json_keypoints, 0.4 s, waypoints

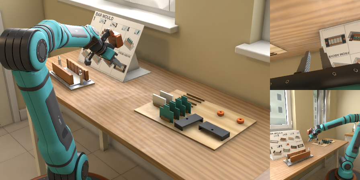R 431 297 908, 66 15 -74, -21 98 1, 28. Camera -245 -1209 1561, 41 80 -43, 88 -47 -3
{"arm": {"points": [351.9, 278.9, 996.2, 436.1, 273.6, 907.6, 426.2, 320.2, 908.2]}}

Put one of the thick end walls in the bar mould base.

{"arm": {"points": [386.5, 238.9, 993.0, 460.6, 192.5, 907.4, 473.9, 238.3, 907.4]}}
